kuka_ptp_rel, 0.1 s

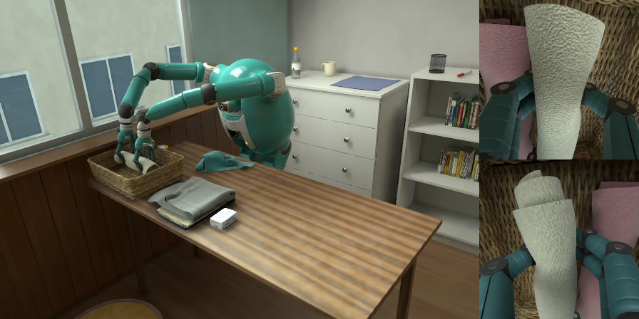R joints 116 47 -117 69 113 -54 -147, 645 -201 842, 17 0 -99, -98 -8 -17, 17, tips 0 -20 144, 12 15 146, -12 14 146. L joints 116 9 -113 34 -61 66 50, 640 -47 843, 16 1 -99, 98 8 16, 13, tips 0 19 145, 12 -11 146, -12 -11 146. Torso joints 435. Base. Camera 1392 1445 1557, -61 -68 -40, -73 68 -6

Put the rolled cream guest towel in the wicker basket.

R: PTP_REL {A1 -1.26, A2 -0.83, A3 0.05, A4 -1.05, A5 -0.28, A6 0.76, A7 -0.13}
R: GRIP(2.8)
L: PTP_REL {A1 -1.43, A2 -1.15, A3 -0.18, A4 -1.98, A5 -0.19, A6 -0.43, A7 -0.72}
L: GRIP(0.3)
